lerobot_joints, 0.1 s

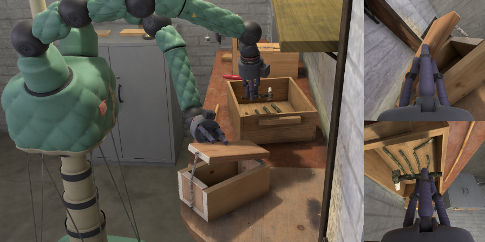R joints -11 65 11 46 -5 57 68, 702 32 160, 3 27 -96, -81 -56 -18, 18. L joints -18 82 21 57 -50 -64 -8, 631 -314 151, 45 -89 9, -86 -45 -24, 30. Torso joints 387. Camera 793 -1398 762, -21 87 -44, 98 21 -5
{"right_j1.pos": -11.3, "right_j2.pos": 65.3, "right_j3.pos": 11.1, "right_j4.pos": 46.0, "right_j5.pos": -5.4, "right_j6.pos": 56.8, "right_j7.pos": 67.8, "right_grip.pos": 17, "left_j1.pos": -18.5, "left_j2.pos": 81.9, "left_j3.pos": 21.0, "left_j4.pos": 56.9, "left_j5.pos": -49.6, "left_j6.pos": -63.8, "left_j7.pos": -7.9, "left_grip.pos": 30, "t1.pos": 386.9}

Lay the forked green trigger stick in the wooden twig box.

{"right_j1.pos": -11.4, "right_j2.pos": 67.0, "right_j3.pos": 10.7, "right_j4.pos": 44.5, "right_j5.pos": -4.3, "right_j6.pos": 56.5, "right_j7.pos": 68.1, "right_grip.pos": 0, "left_j1.pos": -18.5, "left_j2.pos": 82.0, "left_j3.pos": 21.0, "left_j4.pos": 56.8, "left_j5.pos": -49.7, "left_j6.pos": -63.4, "left_j7.pos": -8.4, "left_grip.pos": 0, "t1.pos": 387.0}
